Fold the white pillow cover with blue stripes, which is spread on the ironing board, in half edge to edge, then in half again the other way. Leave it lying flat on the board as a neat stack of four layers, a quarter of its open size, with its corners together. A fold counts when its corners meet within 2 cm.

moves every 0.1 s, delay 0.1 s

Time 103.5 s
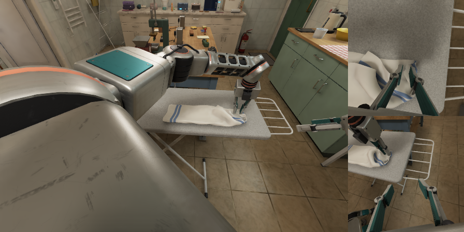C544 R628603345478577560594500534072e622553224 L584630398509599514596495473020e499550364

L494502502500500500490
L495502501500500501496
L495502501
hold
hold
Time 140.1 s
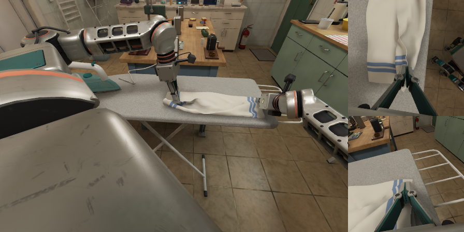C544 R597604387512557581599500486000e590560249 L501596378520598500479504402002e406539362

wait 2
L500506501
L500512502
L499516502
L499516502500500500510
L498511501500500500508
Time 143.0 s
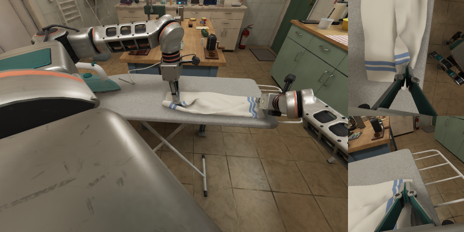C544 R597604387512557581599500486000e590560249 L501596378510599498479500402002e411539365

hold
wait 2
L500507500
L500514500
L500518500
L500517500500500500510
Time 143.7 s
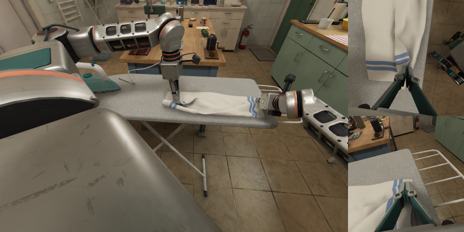C544 R597604387512557581599500486000e590560249 L501597378510599498479500402002e411539365

L500511500500500500508
L500506500
hold
hold
hold
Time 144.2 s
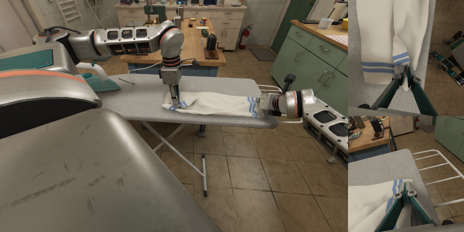C544 R597604387512557581599500486000e590560249 L501601378510599498479500402010e411540365

hold
L503500500501500504500
L506500499502500508500e523493510
L509500499502500509500
L508500499
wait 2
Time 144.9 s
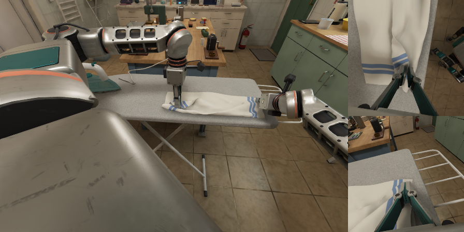C544 R597604387512557581599500486000e590560249 L503601378502600500479500402010e418538368

hold
hold
hold
L500500499500500500490
L500499498
hold
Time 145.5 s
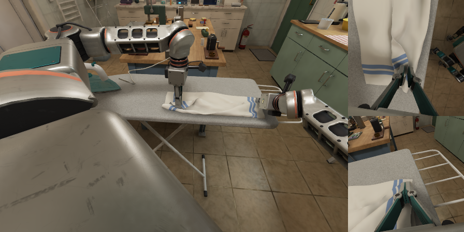C544 R597604387512557581599500486000e590560249 L503601377501600500479500402002e419538368

L500499499500500499500
L500496500499500495500
L499491501498500491500
L498486501498500491500
L499483501
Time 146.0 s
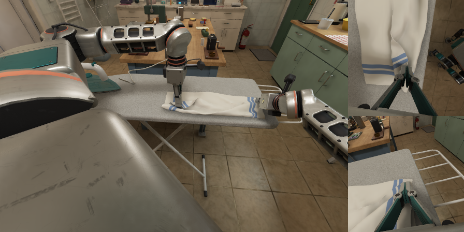C544 R597604387512557581599500486000e590560249 L503599377507600499479500402002e416538367

L500486500499500498500
hold
hold
hold
hold
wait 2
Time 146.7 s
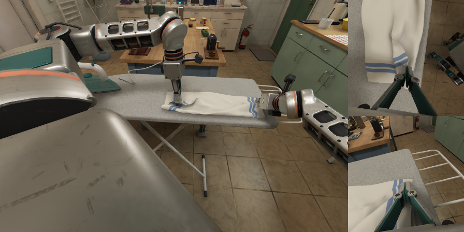C544 R597604387512557581599500486000e590560249 L503595377510599498479500402002e413538366

L498493501500499499500
L495486502500498497500
L492476503499497495500
L489471504499496494500
L486466507498495493500
L483464512498493492500
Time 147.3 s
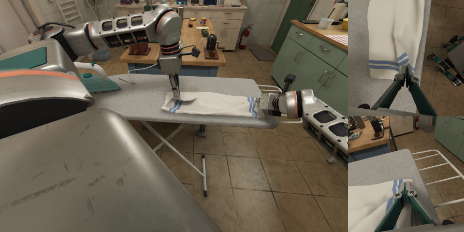C544 R597604387512557581599500486000e590560249 L500588378515599497482500402002e408537363

L480469521498492490500
L478477530499490489500
L479491537499489489500
L482501540499488490500
L486509536500489492500
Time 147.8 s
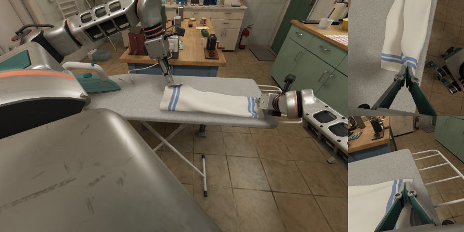C544 R597604387511557581599500486000e590560249 L493578388529596498494500400002e398539357

L490513531500490494500
R501502500 L494513523501492495500
L496511517501494497500
L498507510
L498503506
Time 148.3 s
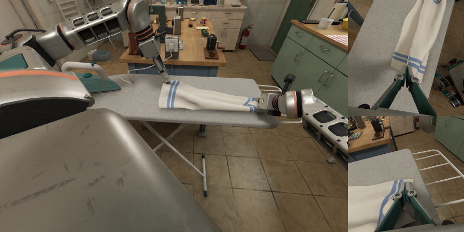C544 R597604387511557581599500486000e590560249 L490582398537593501506499400002e395540354

L499502502500499500500
hold
hold
L500500500
hold
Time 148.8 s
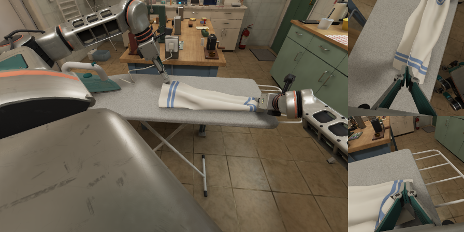C544 R597604387511557581599500486000e590560249 L489583399538593502507499400002e395540354

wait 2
L500501501
L499506505500501499500
L499514511500502498500
L498525518500503496500
L497534522501503494500
L497537521501502494500
L497534518501501494500
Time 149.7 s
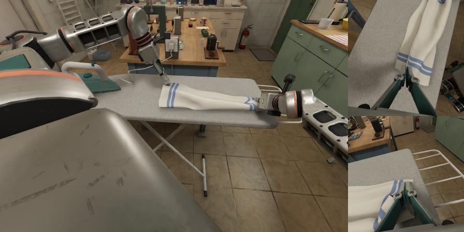C544 R597604387511557581599500486000e590560249 L489589404541591501504499400002e394541354

L498527514
L499521510501500497500
L499513506
hold
hold
